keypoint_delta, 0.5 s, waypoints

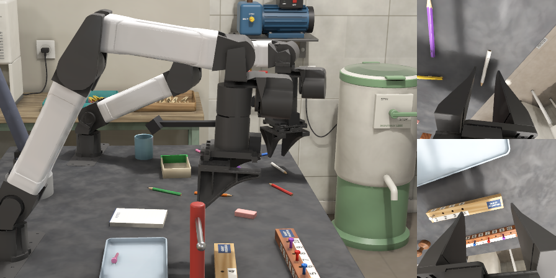R -7 418 1108, -4 100 -2, 4 2 100, 75. L 171 500 1629, 2 100 -6, 94 0 35, 33. Camera 540, 0 28 96, 100 -1 0

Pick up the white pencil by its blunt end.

L503526498501499498500499498
